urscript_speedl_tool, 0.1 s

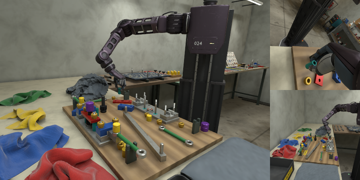R -82 240 951, 0 100 0, 99 0 -16, 8, tips 13 28 104, 20 48 105, 6 49 105, -8 34 52, -18 33 46. Base. Camera 319, 1 25 97, 100 -3 0

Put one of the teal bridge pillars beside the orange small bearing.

speedl(in_tool([-0.241, -0.122, -0.049, 0.00, 0.00, 0.00]), a=5)
rq_move(255)
set_thumb([0.000, 0.000, 0.000])
set_index([0.000, 0.000, 0.000])
set_middle([0.000, 0.000, 0.000])
set_ring([0.001, -0.001, -0.015])
set_little([-0.001, 0.006, -0.015])
set_base([0.000, 0.000, 0.00])
